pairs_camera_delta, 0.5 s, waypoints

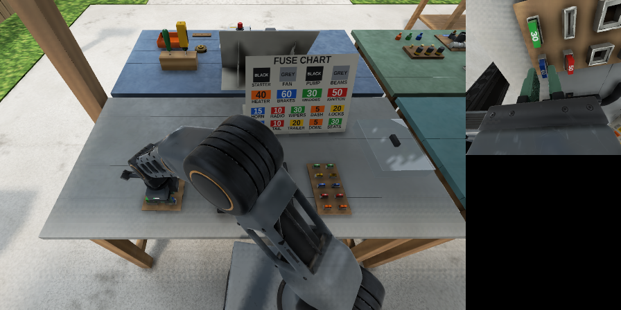R -207 128 699, 0 59 81, 0 -81 59, 19. Base. Head 8 54. Camera 703, 0 -59 -81

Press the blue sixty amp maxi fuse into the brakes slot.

position x=+2 y=+8 z=+11 rotation rx=+0.1 ry=+0.2 rz=+0.0 | base forward=+0 left=+0 turn_left=+0.0 | head pan=-0.1 tilt=+0.0
